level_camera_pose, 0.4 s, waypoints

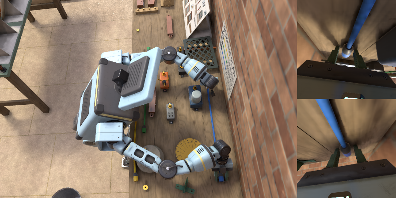R 237 1514 305, 1 81 -59, 100 0 2, 44. L 227 1514 962, -1 81 59, -100 -1 0, 44. Base. Camera 1529, -10 87 48, 99 11 0
R559878326501581441600500502044 L557878490499581559400499500044 B500500500

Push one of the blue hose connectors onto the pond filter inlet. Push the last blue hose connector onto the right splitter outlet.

R559879326501581441600500502034 L557879490499581559400499500034
